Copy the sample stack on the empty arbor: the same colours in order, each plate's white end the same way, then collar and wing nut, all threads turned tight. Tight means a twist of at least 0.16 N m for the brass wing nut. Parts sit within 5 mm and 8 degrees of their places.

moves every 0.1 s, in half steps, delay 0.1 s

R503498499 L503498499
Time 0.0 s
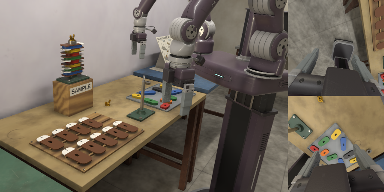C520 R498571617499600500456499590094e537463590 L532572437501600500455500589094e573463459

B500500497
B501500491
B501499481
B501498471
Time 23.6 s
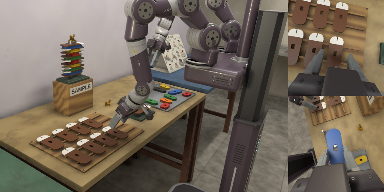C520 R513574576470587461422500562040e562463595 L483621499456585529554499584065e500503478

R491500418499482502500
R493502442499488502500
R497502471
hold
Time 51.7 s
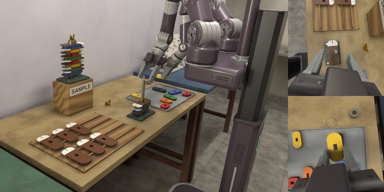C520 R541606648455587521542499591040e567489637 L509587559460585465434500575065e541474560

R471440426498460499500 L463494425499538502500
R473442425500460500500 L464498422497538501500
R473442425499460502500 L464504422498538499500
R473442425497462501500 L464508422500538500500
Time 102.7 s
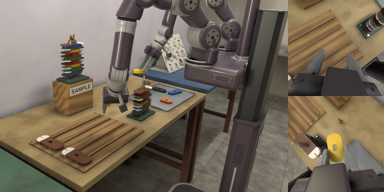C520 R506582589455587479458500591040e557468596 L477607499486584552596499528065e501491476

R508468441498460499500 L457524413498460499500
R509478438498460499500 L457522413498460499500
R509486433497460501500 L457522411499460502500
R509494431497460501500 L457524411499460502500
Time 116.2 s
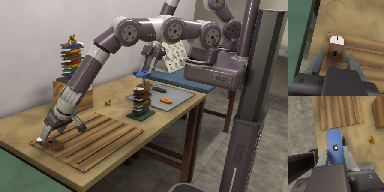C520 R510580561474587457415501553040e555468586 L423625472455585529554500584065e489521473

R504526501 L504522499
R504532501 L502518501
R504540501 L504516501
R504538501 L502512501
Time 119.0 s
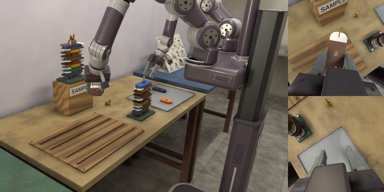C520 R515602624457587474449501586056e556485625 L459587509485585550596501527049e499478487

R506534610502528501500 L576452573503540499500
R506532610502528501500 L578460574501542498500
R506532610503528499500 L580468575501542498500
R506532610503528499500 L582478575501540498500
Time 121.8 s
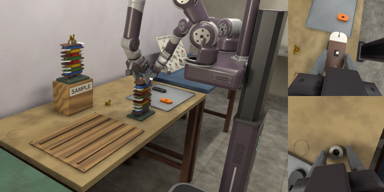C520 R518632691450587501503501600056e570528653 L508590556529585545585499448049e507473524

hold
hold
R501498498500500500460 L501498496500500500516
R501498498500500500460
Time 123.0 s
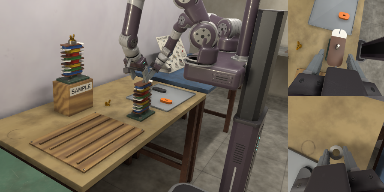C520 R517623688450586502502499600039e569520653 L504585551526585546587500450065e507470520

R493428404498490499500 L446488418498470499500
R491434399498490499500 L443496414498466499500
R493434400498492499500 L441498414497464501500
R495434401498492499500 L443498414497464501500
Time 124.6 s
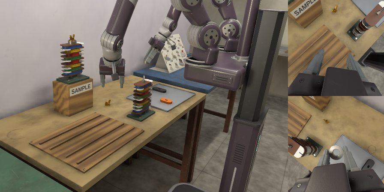C520 R511574604452587490480500598039e567462603 L476581509497587550600500505065e507469488

R494494384500492500500
R494500384498492499500
R494506384497490501500
R494508385497490501500
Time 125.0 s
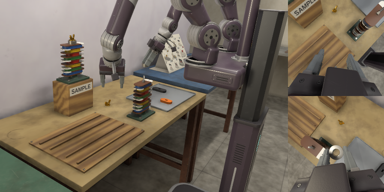C520 R509574581452587488474500597039e567461588 L476581509497587550600500505065e507469488

R496508391497492501500
R497506412499494502500
R500504439499494502500
R501502468
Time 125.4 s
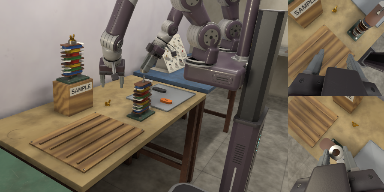C520 R507576560453587485470499595039e568465577 L476581509497587550600500505065e507469489

hold
R503498499498500499500
hold
hold
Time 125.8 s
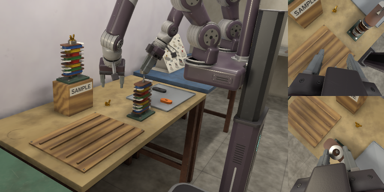C520 R507576558453587484469500595039e568466575 L476581509497587550600500505065e507469489

R506506502 L489500500499492502462
R509516503 L476500502501482504500
R508520503 L463500504500476506500
R506522502 L455500501499470510500
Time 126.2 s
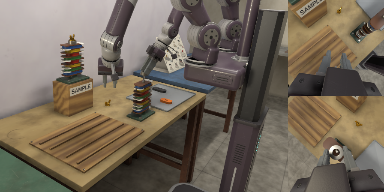C520 R508578558453587484469500595039e567467575 L472582509492586550599502513027e507470489

R504524501 L449500499500464511500
R504526501 L449498495499462510500
R504528501 L450496491497462509500
R504528501500500500519 L455494490497460508500
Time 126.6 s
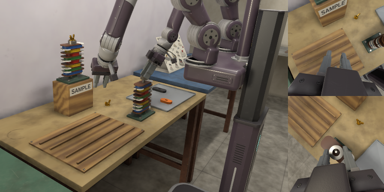C520 R508584558453587484469500595039e564471574 L461582508474586544592508538027e506470490

R502516501 L460494488498460506500
R506502500500500500521 L464496487497460503500
R514484503 L470496487497460503500
R526470511 L477496488497460501500
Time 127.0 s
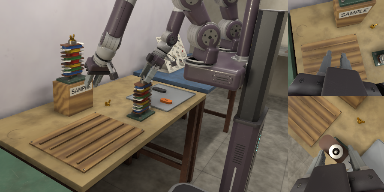C520 R509587558453587484469500595065e562474574 L452582506461586533578511562027e506470493

R540460531 L482496490498460499500
R552460552500498500500 L487498493499460496500
R554476576500496500500 L492498499500460494500
R551494590500496500500 L499500504500460494500
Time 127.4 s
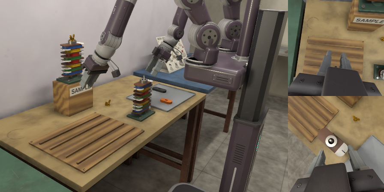C520 R517579566453587484468500595065e569467578 L448582504455587520557510582027e507470496

R549504596500496500500 L503502510501462492500
R550506598500496500500 L505502515501462490500
R550506598500496500500 L509504522504462489500
R550506598501496498500 L513506530507464487500
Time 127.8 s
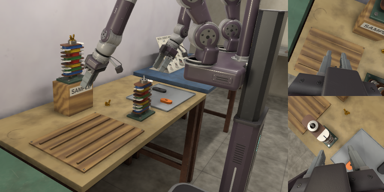C520 R527580586453586481464501593065e572464591 L449583506457590509532506595027e507470502

R548504598503496499500 L516508538507464486500
R547504591502496501500 L518512545507464486500
R538504573 L518512551509466486500
R527502550501498498500 L520514558510466484500
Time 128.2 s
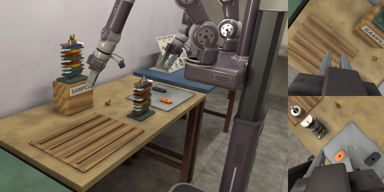C520 R536581605454586480461501592065e575464607 L451585514464593503506500600027e506470509

R514500526 L520518562510466484500
R506500508 L520524569510466484500
L521526573510466484500
L522528576508466484500
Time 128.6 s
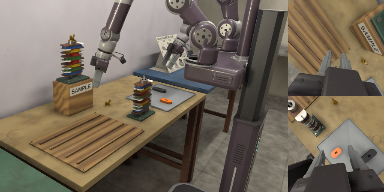C520 R538582610455587480460501592065e577464613 L455590528475597501480494598027e502472518

L521530579508466484500
L520534581508464484500
L518538583507464486500
L516542582505464487500
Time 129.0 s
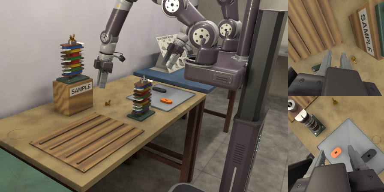C520 R538582610455587480460501592065e577464613 L459597545487599500454494589027e500479530

L514546581505464487500
L513550583504464489500
L511554584501462490500
L507554583501462492500
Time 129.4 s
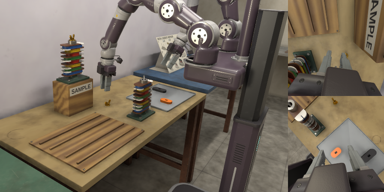C520 R538582610455587480461500592065e577464613 L461607562496600499432498573027e499490541

L506556580502462494500
L503554577503464497500
L500544561504472499500
L500532542504480501500
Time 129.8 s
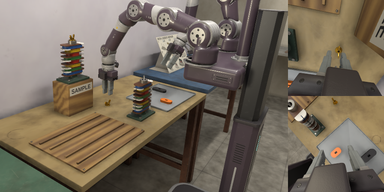C520 R538582610455587480460501592065e577464613 L462619579501600499415502552027e499507552

L499516521
L498504506
hold
hold
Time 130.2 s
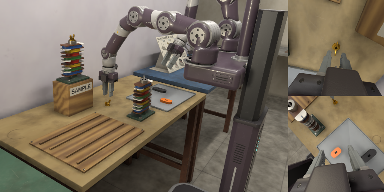C520 R539582610455587480460501592065e577464613 L462622584501600500412501547027e499514554

hold
hold
R501498498 L499498496
hold
hold
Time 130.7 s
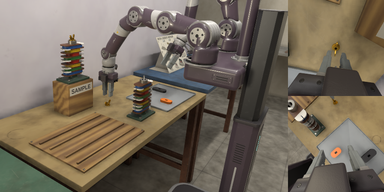C520 R538581610455587480460501592065e577464613 L462622583500600500412500547027e499513554

hold
L501512498500498500500
L503528499
L503540499500498500500
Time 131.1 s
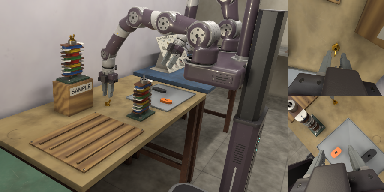C520 R538581610455587480460501592065e577464613 L462624583501600500411501546027e499514554

L501542498
L501540498
L503534499
L503522499
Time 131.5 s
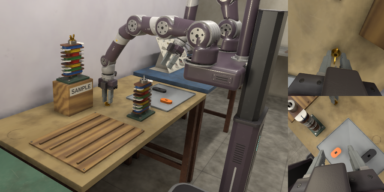C520 R538581610455587480460501592065e577464613 L462633583501600500411501546027e499523554

L503512499
L500504500
hold
R501500498 L501500498500498500473
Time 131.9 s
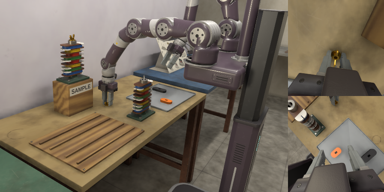C520 R538581610455587480460501592065e577464613 L462635583501600500411500546027e499526554

hold
hold
hold
L503490499
L503474497
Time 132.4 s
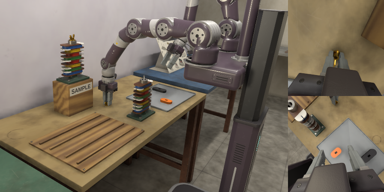C520 R538582610455587480460501592065e576464613 L462635583501600500411501545017e499526554

L508448494
L521424488500502500500
L534408482
L542404477498502499500
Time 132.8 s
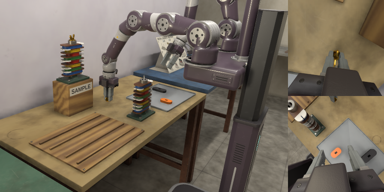C520 R538582610455587480460501592065e577464613 L464626582500600500411500546017e499515554

L548404472498504499500
L550404473499504497500
L550404471499504497500
L550406471
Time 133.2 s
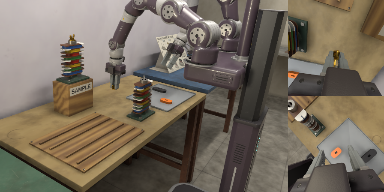C520 R538582610455587480460501592065e576464613 L473606577499600501412499548017e505492551

L555410471499504497500
L560414468
L568422463499504497500
L577434457
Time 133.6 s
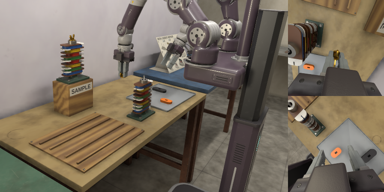C520 R538582610455587480460501592065e576464613 L484588571500600501413499550017e515473545

L584454453498504499500
L587472452498504499500
L579488456
L561500466499502497500
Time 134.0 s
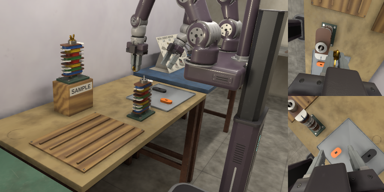C520 R538582610455587480460501592065e576464613 L500578562499600500414499552017e527460538

L537504479
hold
hold
L503498499
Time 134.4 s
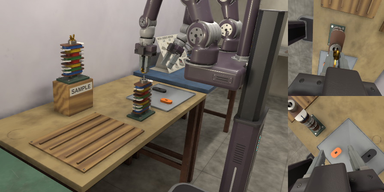C520 R538582610455587480460501592065e576464613 L508578558500600500415500553017e530458536

hold
L503504497
L503512497
L503518499
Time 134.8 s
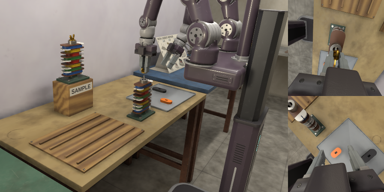C520 R538582610455587480460501592065e576464613 L509578558500600500415500553017e530458537

L503518499
L503514499
L503512499
L503510499
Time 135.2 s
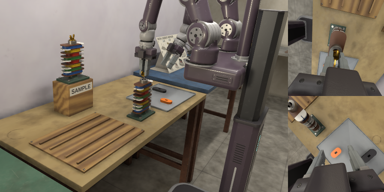C520 R538582610455587480460501592065e576464613 L509582558500600500415501553017e528460539

hold
hold
hold
hold
L503504499
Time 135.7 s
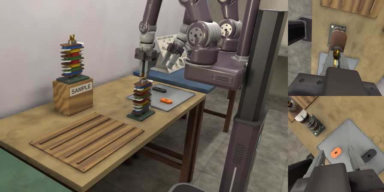C520 R538582610455587480460501592065e576464613 L509584558500600500415500553017e527461540

L503510499500506500500
L501508498500538500500
L503502497500572500500
L503502497500588500500
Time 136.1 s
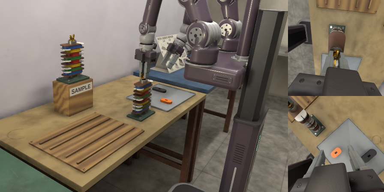C520 R538582610455587480460501592065e576464613 L509585558500600500426500567017e527462540

L503502497500592500500
L503502497500594500500
L503502497500594500500
L503502497500592500500
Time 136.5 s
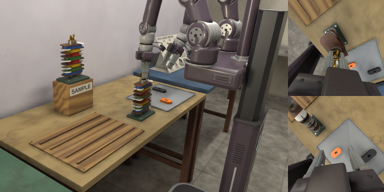C520 R538582610455587480460501592065e576464613 L509585558500600500482500598017e527462540

L503502497500592500500
L503502497500594500500
L503502497500588500540
L503502497500556500540
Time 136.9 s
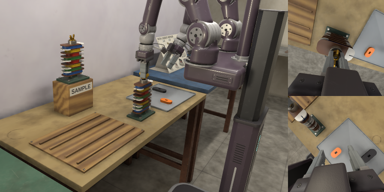C520 R538582610455587480460501592065e576464613 L509585558500600500547500588017e527462540

L503502497500522500534
hold
L502496501
L507486509
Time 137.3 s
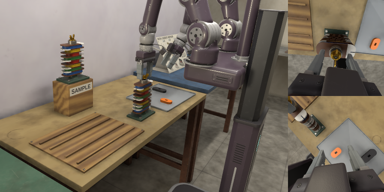C520 R538582610455587480460501592065e576464613 L509585558501600500562500579062e527463540

L510476519500498500500
L493480538500486500500
L476492555500474500500
L486498557500468500500
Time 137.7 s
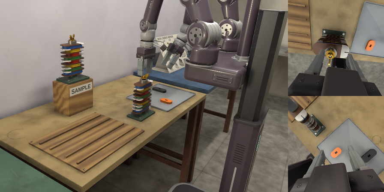C520 R539582610455587480460501592065e576464613 L509582564500600500556500583062e529461541

L513500547502468501500
L542498525502468501500
L559498500502468501500
L554498474502468501500
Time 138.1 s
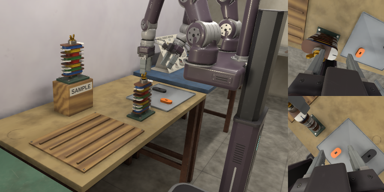C520 R538582610455587480460501592065e576464613 L512582571500600499535501594062e531463546

L537498456501468498500
L500498451501466498500
L465500456501466498500
L437500469499468497500
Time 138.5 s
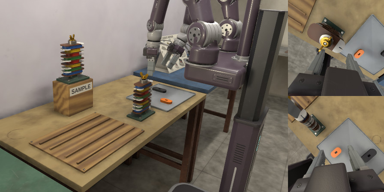C520 R539582610455587480460501592065e576464613 L516582564500600500512500599061e534460543

L423500490498468499500
L429498515499468502500
L449498535499468502500
L486498546499470502500
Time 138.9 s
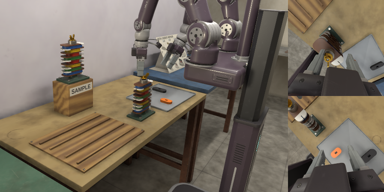C520 R538582610455587480460501592065e576464613 L502582563501600500488500599062e526463540

L517498548501470503500
L545498535501468503500
L557498512502468501500
L551498482502468501500
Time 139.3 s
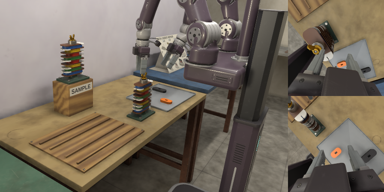C520 R538582610455587480460501592065e576464613 L506582572500600499466501594062e528464545

L531498460500468500500
L498498444501468498500
L468498436501468498500
L443500446498466499500
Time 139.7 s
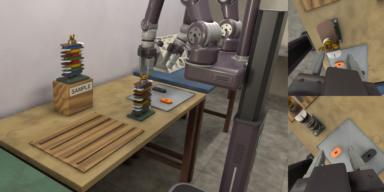C520 R539582610455587480460501592065e576464613 L509582564500600501445499583061e530462542

L431498467498468499500
L439498498500468500500
L457498527499468502500
L488498547499468502500
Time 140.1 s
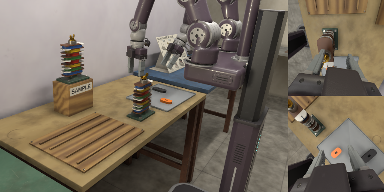C520 R538582610455587480460501592065e576464613 L497582559501600500426501568062e523463538

L514498556499468502500
L539498541499468502500
L550498520502468501500
L546498482502468501500
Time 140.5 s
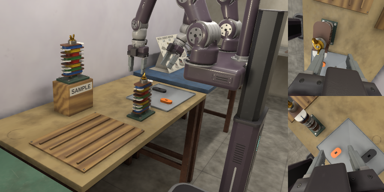C520 R538582610455587480460501592065e576464613 L501582568500600499413500549061e525465543

L534498451501468498500
L511498427501468498500
L485498423500468500500
L464498434498468499500
